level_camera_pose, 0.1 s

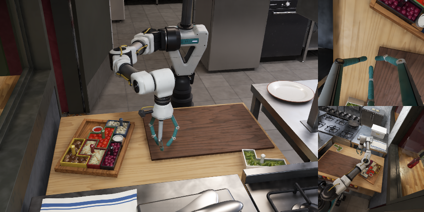R 16 792 1024, 1 100 2, 18 -2 98, 30, tips 0 -21 200, 19 11 199, -18 11 200. Base. Camera 1683, 0 51 86, 100 0 0
R504698506501600502518498598030t500500500i500500500m500500500 B500500500

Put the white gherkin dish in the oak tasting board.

R503698506502600502518498598030i500501500 B500520500
